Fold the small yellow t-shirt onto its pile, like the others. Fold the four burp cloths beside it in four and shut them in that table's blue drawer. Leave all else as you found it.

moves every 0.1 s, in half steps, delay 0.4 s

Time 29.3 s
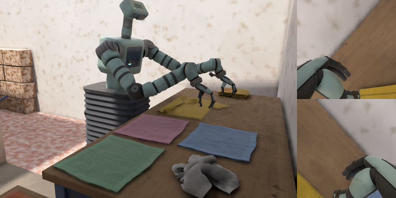C514 R573578546500600500589500454034t513516605i518563605m504562605e483561549 L622578608500600500411500546035t513484604i518437605m503437605e558550678

R485522514 L500522508500484500500t500497500i500501500m500501500
R480530518500498500500i500499500 L501528510500480500500t500491498i500505499m500504499
R480532519 L500530508500480500500t500504500i500498500m500500501
R482530517 L502530508500480500500
R485522514 L502522508500484498500m500499501
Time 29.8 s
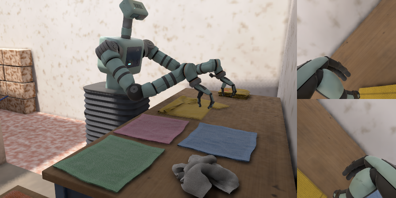C514 R572579547500600500589500454034t513516605i518562605m504562605e482562549 L622579609500600500410500543032t513482604i518439605m503437605e557551678

R490512509500498500500 L500514506500490498500
R493506506 L499506502500494500500
hold
R498496500
hold
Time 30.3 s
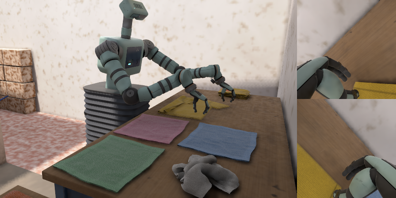C514 R568588552500600500589500455033t513516605i518562605m504562605e477568551 L623588611500600500403500525031t513482604i518439605m503438606e555554677

hold
hold
hold
R500496500
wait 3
R498500500 L497500503
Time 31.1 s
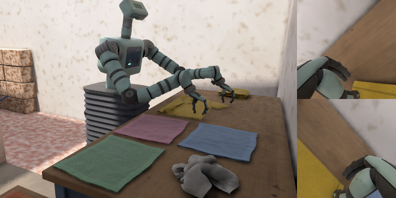C514 R567589552500600500590500456033t513516605i518562605m504562605e476568551 L623589611500600500403500523032t513483604i518438605m503439606e555554676

R498504500 L497504503500500498500
R496508501 L497506503
R496512501500500498500 L497508503500500498500
R496512501 L497512503
R496512501 L497512503500500498500
R498512500498500499500 L495512503499500496500
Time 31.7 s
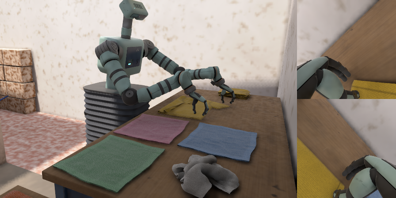C514 R567590552500600500590500456033t513516605i518562605m504562605e476568551 L623590612501600500403501523032t513483604i518438605m503439606e554554677

R498510500 L495512503
R498506500 L497506503
R498504500 L498502500
L498504500
Lt499501501
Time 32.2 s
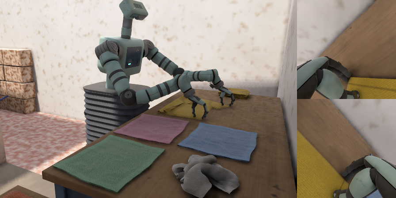C514 R567594552501600499590499456033t513516605i518562605m504562605e474570551 L622594612503600499403503523032t513483604i518438605m503439606e553556678

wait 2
Rt500505500i500495500m500495500 Lt500496500i500504500m500506499
L500504502500500498500
Rm500495500 Lt500496500
Rt500505500i500495500m500495500 L500504502t500496500i500504500m500505500
R500504498t500505500i500495500m500495500 Lt500496500i500504500m500504500
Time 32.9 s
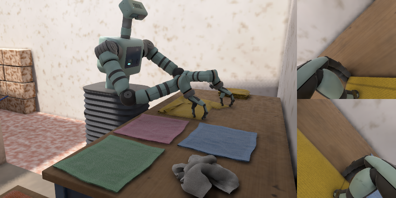C514 R567595552501600499590498456032t513517605i518562605m504562605e474570551 L622595612503600499403503523031t513482604i518438605m503439606e553557677

Rt500506500m500495500 Lt500495500m500504500
Rt500506500i500495500m500495500 Lt500495500i500504500m500505500
Rt500506499i500495500m500495500 Lt500495500i500504500
Rt500507499i500495500m500495500 Lt500495500i500504500m500505500
Rt500507500i500496500m500496500 Lt500494500i500504500
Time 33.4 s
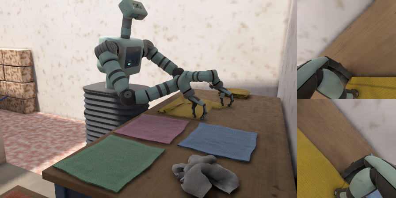C514 R567595552501600499590499456022t513520605i518554605m504555605e474570551 L622594612503600499403503523022t513480605i518444605m503446605e553557678

Lt500494500i500504500
Rt500505500 Lt500493499i500504500
Rt501509497i500494498m500496499 Lt501497499i500501500
Rt502521491i499486494m500492496 Lt502483494i500509497m500506498
R500504500t503525489i499483493m500490496 Lt504472487i499516492m501510495
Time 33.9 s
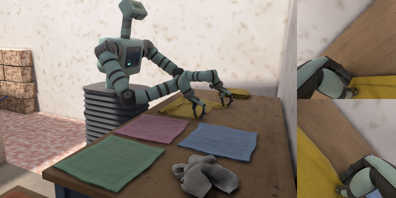C514 R567595552501600499590498456010t513525605i518548605m504549605e474570551 L622594612503600499403503523013t512476605i518449605m503452605e553557678

Rt502518492i499487495m500493497 Lt504469484i499519490m501511494
Rt502516494i500489496m501495498 Lt503475487i499516492m501507496
Rt502513496i500491497 Lt503477489i499515493m500506497
Rt501509497i498494498m501497499 Lt503479490i500514493
Rt500507498i498495498m500498499 Lt502482492i500513494m499505498
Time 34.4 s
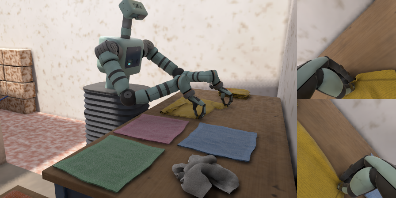C514 R567595552501600499590498456000t513532604i517544605m503544604e474570551 L622595612503600499403504523000t513467603i518455604m504457604e553557678

Rt500505499i500496499m500498500 Lt502485494i499511496
Rt501504499i500497499 Lt501488496i499509497m500503499
Rt501503499m500499500 Lt501491497i499507498m500502500
Lt500493498i500506498m500501500
Rt500502499i500497499 Lt500496499i499504499
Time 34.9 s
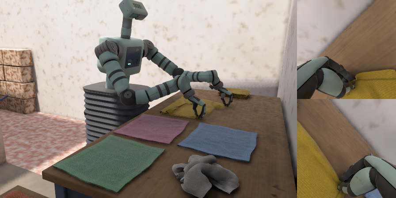C514 R567595552502600499590498456000t513531604i517544606m504544605e474570551 L622595612504600499403504523000t514466603i518454604m504458603e553557678

Rt500502500i500498499 Lt500497499i500503499m500500501
Lt500498499i500502499
Rt500502500 Lt500499500
Lt499500500
Li500501500
Rt500501500 Lt500501501m500499500
R498500500 L498496500
R498492500 L498488500
R496486501500500498500 L497476503
R494484501499500494500 L491464504499502496500m500501500
R493484504496500493500i500498500 L485458508499504494500
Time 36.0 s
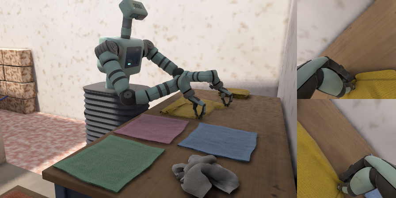C514 R567595552502600499590498456001t513531605i518545606m504544605e474570551 L622595612504600499403504523000t513466604i518454605m504458605e553557678

R491486506496500493500 L482460509499504496500
R491488504496500493500 L480464509499502496500
R491488504496500493500 L478466512499502496500t500499500
R491490504498500492500 L476468512499504496500e499506519
R489490505498500492500 L474470513499504496500e499506519
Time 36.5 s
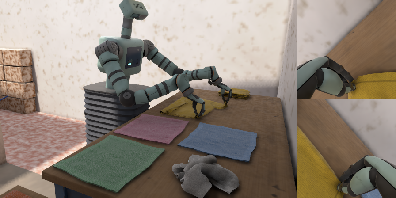C514 R567592552505600498590495456001t513530605i518544605m504544605e473570551 L621588613506600498403506524000t513467605i518454605m504458605e553558680

R489488507496500493500 L472472513499502496500i500501500e496508516
R489488505496500493500 L472470513499502496500
R489488505497500495500 L472470513499502496500
R489488505497500495500 L472472513499504496500m500501500
R489488507496500493500 L474470513499504496500i500502500
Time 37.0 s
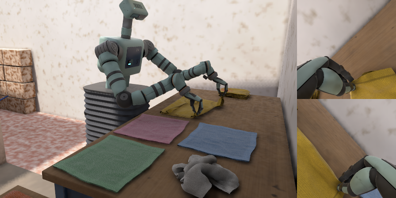C514 R564589553513599494589486456001t513530605i518544606m504544605e469572550 L614579616510599497404511527000t513467605i518454605m504458605e552560685

R487490507496500493500 L472472513499502496500
R487490505497500495500 L470472514499502496500
R489488505499500494500 L470472514499502496500t500498499
R489490505498500492500 L470476514499502496500
R487492507496500493500 L469478514499504496500
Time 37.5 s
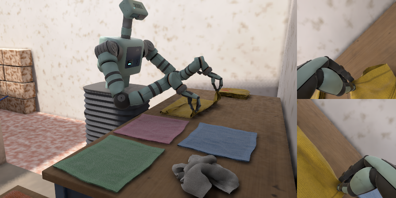C514 R562587555519598491588479457001t513530605i518544606m504544605e465574550 L608571620514599495406515530000t513467605i518455606m504459605e550563689

R487492507497500495500e488502495 L465482517
R487492505497500495500e488500495 L466486519500502498500
R485494506497500495500e487504497 L463490518499502496500t500498500
R485496508497500495500 L463494518499502496500
R485498508496500493500 L463500518499502496500e486514520
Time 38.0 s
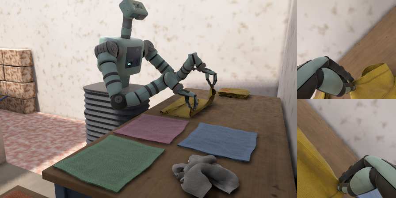C514 R559585556525596488586472457001t513530605i518544606m504544605e461575551 L599565623518598493407519532000t513467604i518455606m504459605e547567692

R485498508498500492500 L463502518499502496500e486512524
R487498507499500494500 L465506517499504496500m500501500
R487500505497500495500 L467512517i499502499
R487502507496500493500 L467516517500502498500
R487504507496500493500 L467518517499504496500
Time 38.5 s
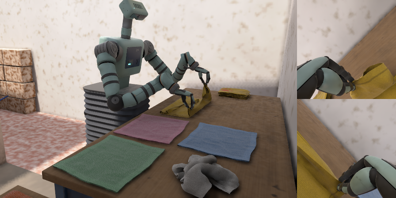C514 R556584558530594485584466458001t513530605i518544606m504544605e457577550 L590564628522597492409523534000t513467605i518455606m504459605e543571696

R487504505496500493500 L469520514499504496500
R489504505496500493500 L470520514499502496500
R489504505496500493500 L471522516499502494500
R487504505496500493500 L471522516497504495500
R487504507498500492500 L470522514497504497500
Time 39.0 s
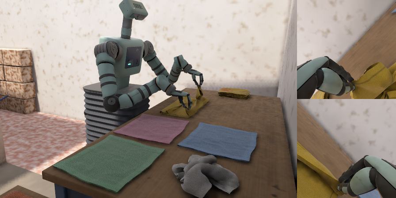C514 R553585559536591482582460460001t513530605i518544606m504544605e452578551 L581569633525596490411527536000t513467605i518455606m504459605e537576704

R489506507498500492500 L472522513499504496500
R489506505496500493500 L472524513499504496500e483498539
R489506505496500493500 L472526513e483496539
R491506504496500493500 L476528512497502497500e480496536
R491508504496500493500 L480530509497504497500
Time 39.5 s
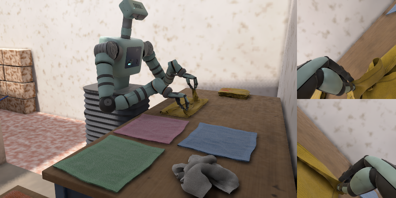C514 R550587561543588479579453461001t513530605i518544606m504544605e447579551 L573575636529595487413531538000t513467605i518455606m504460605e530578714

R492508502496500493500 L484530508499504496500
R496506501497500495500 L489528507499502496500
R496506501499500496500 L493524504
R496504501499500496500 L494518501500502498500
L496510501
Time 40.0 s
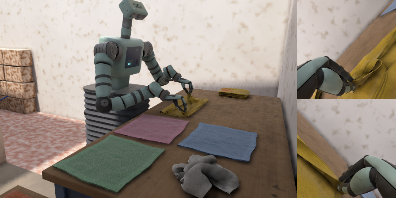C514 R548589562549584476575446463001t513530605i518544606m504544605e442580552 L567584639532594484416535540000t513467605i518455606m504460605e524577724

R498498500
hold
hold
hold
hold
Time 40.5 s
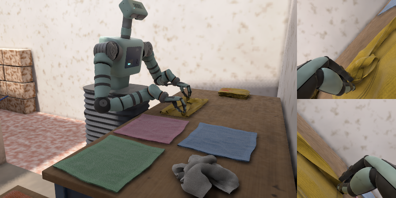C514 R548591562551582475574443464001t513530605i518544606m504544605e440581553 L566589640534593484417537541000t513467605i518455606m504460605e522577729

hold
L500498500
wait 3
R506498499 L493498504
R511500495 L487500505
R507498496
L494498501
hold
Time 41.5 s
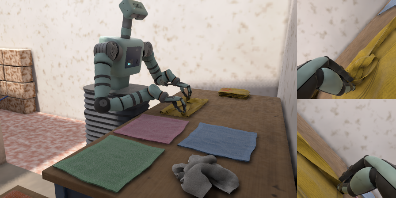C514 R548591562551582475574443464001t513530605i518544606m504544605e440581553 L566589640533593484417537541000t513467605i518455606m504460605e522577729

hold
R498498500
hold
Rt500498500i500504501m500504501 Lt500503500i500497500m500494500
Rt500490500i500513501m500513501 Lt500512500i500488500m500484500
